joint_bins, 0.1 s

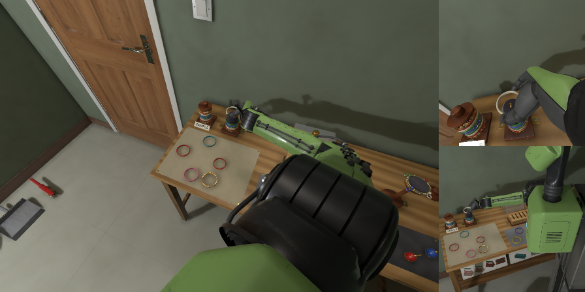R joints -9 52 87 -44 129, 498 -570 128, 73 3 -69, 4 -100 0, 41, tips 16 8 125, 15 85 125, 7 44 68, -10 41 61. Torso joints 771. Base. Head -46 54. Camera 101 -54 735, 41 -43 -80, -72 -69 0

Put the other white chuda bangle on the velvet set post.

129 125 122 138 123 70 128 128 128 128 128 128 128 128 128 128 128 128 128 128 128 128 128 128
